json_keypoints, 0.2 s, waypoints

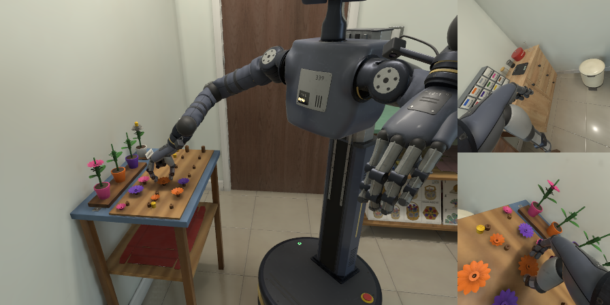R 525 -338 43, 2 -1 -100, 87 -49 2, 40, tips 15 20 124, 24 74 125, 6 77 126, -10 41 59, -21 41 54. L 423 441 360, 0 0 -100, -100 0 0, 96, tips 15 12 123, 21 -106 124, 4 -106 125, -13 -107 122, -28 -104 102. Base. Camera 803 624 588, -46 -78 -43, -85 53 -5
{"right": {"points": [522.8, -336.9, 162.7, 498.6, -323.3, 42.2, 551.0, -352.4, 43.3], "thumb": [15.2, 20.5, 124.4], "index": [23.7, 74.2, 125.4], "middle": [6.3, 76.7, 125.6], "ring": [-9.8, 40.8, 59.4], "little": [-21.5, 40.5, 54.0]}, "left": {"points": [422.8, 440.6, 479.8, 364.8, 440.6, 359.8, 480.8, 440.6, 359.8], "thumb": [15.0, 12.0, 123.1], "index": [21.1, -105.7, 124.2], "middle": [4.0, -106.2, 125.3], "ring": [-12.6, -106.9, 121.5], "little": [-28.2, -104.4, 102.2]}, "base": [0.0, 0.0, 0.000]}

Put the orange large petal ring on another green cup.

{"right": {"points": [522.8, -337.2, 168.1, 504.8, -327.2, 47.8, 544.2, -349.1, 48.5], "thumb": [16.2, 35.5, 121.4], "index": [22.7, 66.8, 123.9], "middle": [6.3, 67.8, 123.5], "ring": [-9.9, 41.3, 58.5], "little": [-21.4, 41.0, 52.3]}, "left": {"points": [423.1, 440.5, 479.8, 365.1, 440.5, 359.9, 481.1, 440.5, 359.8]}, "base": [0.0, -0.1, 0.000]}
